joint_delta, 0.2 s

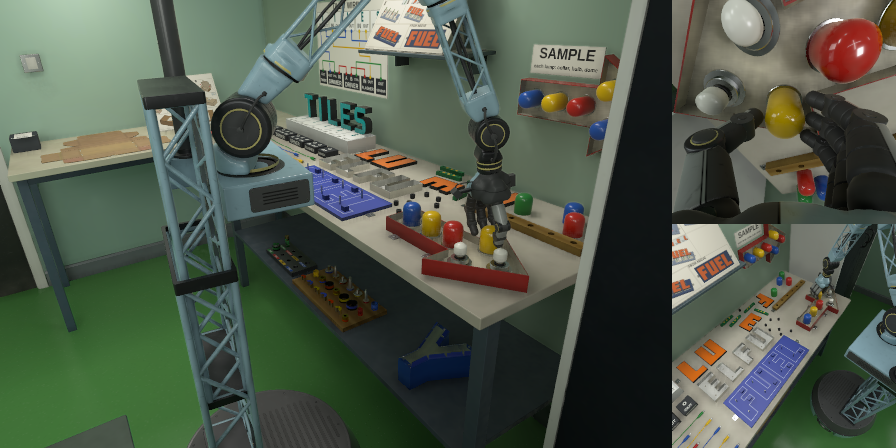R joints 22 39 2 118 4 15 -100, 629 -205 82, 14 -1 -99, 26 97 3, 58, tips 0 -41 176, 30 36 178, 0 40 179, -30 36 178. Torso joints 699. Camera -162 -1074 630, 34 84 -42, 92 -39 -4

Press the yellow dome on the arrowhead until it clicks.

R500488500502499510502497t500501500i500502500m500499500r500501500
